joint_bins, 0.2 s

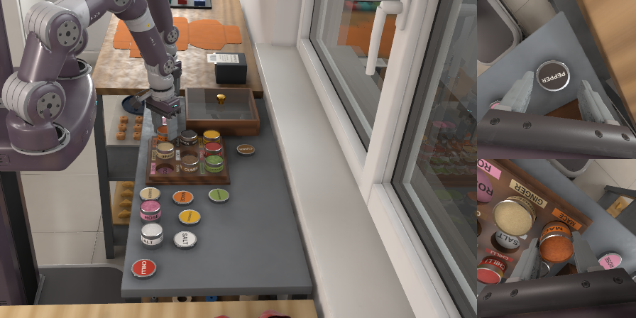R joints -46 26 33 94 1 22 0, 338 99 63, 5 6 -100, -70 71 1, 48. L joints 35 29 30 106 0 15 -80, 339 381 35, 0 0 -100, 70 71 0, 70. Torso joints 694. Base. Camera 376 -1296 893, 11 83 -55, 99 -9 6

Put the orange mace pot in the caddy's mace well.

128 132 130 126 128 124 128 104 128 128 128 128 128 128 128 190 128 128 128 128
